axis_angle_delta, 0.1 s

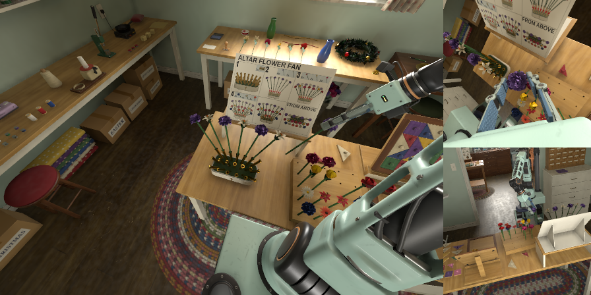R 467 -79 380, 9 45 -89, 72 -65 -25, 50. Base. Camera -13 158 787, 54 18 -82, 32 -95 0

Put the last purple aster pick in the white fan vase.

position: -2.4 2.9 0.1; rotation: 0.55 -0.18 0.81 8.6; gripper: 4.3
